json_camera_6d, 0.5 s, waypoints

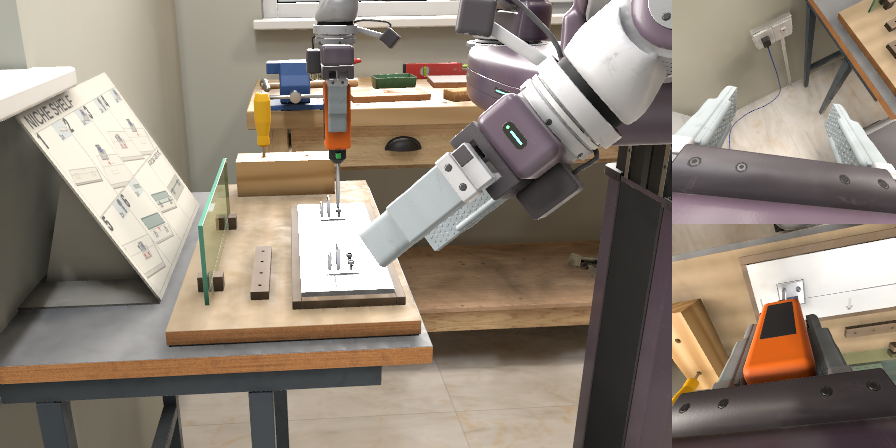R 0 -168 1081, 1 94 34, 9 33 -94, 46. L 57 7 487, -69 60 42, 48 -7 88, 94. Base. Camera 1190, -1 -94 -34
{"right": {"position": [0.000, -0.168, 1.081], "rotation": [0.996, -0.036, 0.083, 0.090, 0.335, -0.938], "gripper": 0.046}, "left": {"position": [0.057, 0.007, 0.487], "rotation": [-0.550, -0.801, 0.237, 0.476, -0.068, 0.877], "gripper": 0.094}, "base": [0.000, 0.000, 0.000]}

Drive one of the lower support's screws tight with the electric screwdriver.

{"right": {"position": [0.000, -0.163, 1.083], "rotation": [0.997, -0.033, 0.062, 0.070, 0.334, -0.940], "gripper": 0.037}, "left": {"position": [0.056, 0.008, 0.488], "rotation": [-0.551, -0.800, 0.238, 0.476, -0.067, 0.877], "gripper": 0.094}, "base": [0.000, 0.000, 0.000]}
